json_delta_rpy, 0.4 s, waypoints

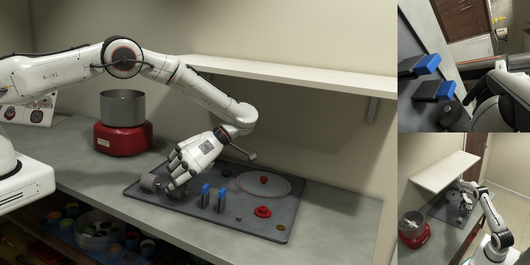R 493 -287 858, -1 60 -80, -100 0 2, 47, tips 22 20 177, 22 114 178, 9 62 105, -14 57 93, -30 56 85. Base. Camera -279 -826 1355, 81 49 -32, 54 -84 5

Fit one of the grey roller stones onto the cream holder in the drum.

{"arm": {"position": {"x": -0.3, "y": -0.7, "z": -18.5}, "rotation": {"roll": 0.0, "pitch": 0.1, "yaw": 0.5}, "thumb": {"thumb_x": 0.1, "thumb_y": -0.4, "thumb_z": 0.0}, "index": {"index_x": 0.0, "index_y": -0.1, "index_z": 0.0}, "middle": {"middle_x": 0.0, "middle_y": 0.1, "middle_z": -0.5}, "little": {"little_x": 0.2, "little_y": 0.0, "little_z": -0.1}}, "base": {"forward": -0.1, "left": 0.0, "turn_left": 0.0}}
